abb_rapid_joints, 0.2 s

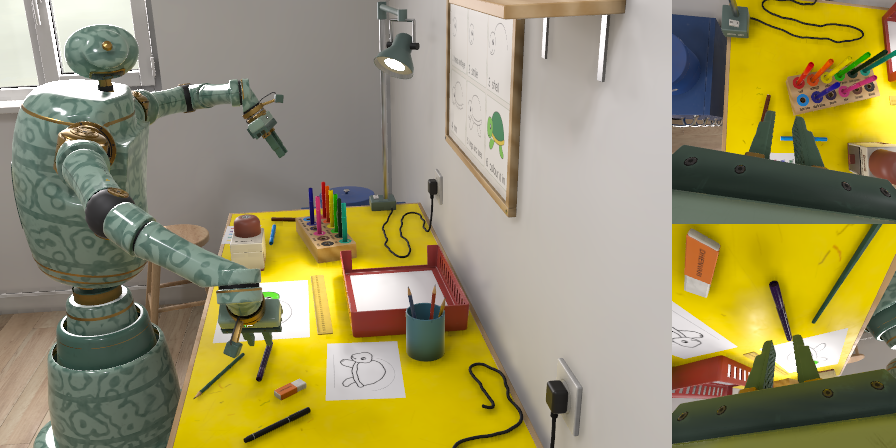R joints 84 70 -97 48 166 -98 93, 470 -544 76, 8 57 -82, -99 11 -2, 23. L joints 86 72 -68 127 96 -90 71, 510 294 234, 52 -10 -85, -20 -98 -1, 23. Torso joints 251. Base. Camera 581 -1806 769, 4 94 -35, 100 -5 -4
T_ROB_R: MoveAbsJ [83.7,70.2,-96.5,47.6,165.9,-98.1,92.5], vmax, fine, tool0;
T_ROB_R: g_MoveTo 23.3;
T_ROB_L: MoveAbsJ [86.2,72.1,-67.8,127.4,95.5,-90.2,70.5], vmax, fine, tool0;
T_ROB_L: g_MoveTo 23.2;
Set_torso [250.6];
Set_base [0.0,0.0,0.0];

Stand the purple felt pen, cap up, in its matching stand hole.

T_ROB_R: MoveAbsJ [81.0,69.0,-93.7,45.9,164.8,-98.6,93.4], vmax, fine, tool0;
Set_base [0.0,0.1,0.0];
